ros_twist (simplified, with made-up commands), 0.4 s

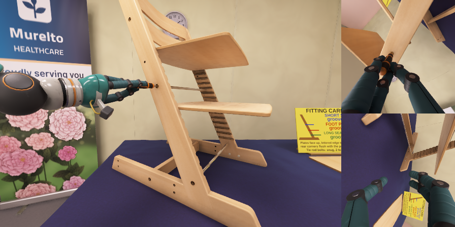R 484 -388 222, 83 25 -49, 47 15 87, 46, tips 0 -32 145, 12 31 147, -12 32 146. L 611 162 376, 85 -52 5, 38 55 -74, 0, tips 0 -11 147, 12 -37 157, -12 -15 157. Base. Head 5 7. Camera 199 9 362, 99 9 -13, 9 -100 0

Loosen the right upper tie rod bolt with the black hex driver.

right_twist: {linear: {x: 0.000, y: 0.000, z: 0.000}, angular: {x: 0.00, y: 0.00, z: 0.00}}
right_gripper: {position: 0.046}
right_thumb: {thumb_x: 0.000, thumb_y: 0.000, thumb_z: 0.000}
right_index: {index_x: 0.000, index_y: 0.000, index_z: 0.000}
right_middle: {middle_x: 0.000, middle_y: 0.000, middle_z: 0.000}
left_twist: {linear: {x: -0.001, y: -0.007, z: -0.003}, angular: {x: -0.29, y: 0.16, z: -0.01}}
left_gripper: {position: 0.000}
left_thumb: {thumb_x: 0.000, thumb_y: -0.002, thumb_z: -0.005}
left_index: {index_x: 0.000, index_y: 0.000, index_z: 0.000}
left_middle: {middle_x: 0.000, middle_y: -0.009, middle_z: 0.000}
cmd_vel: {linear: {x: 0.000, y: 0.000}, angular: {z: 0.000}}
head: {pan: 0.00, tilt: 0.00}
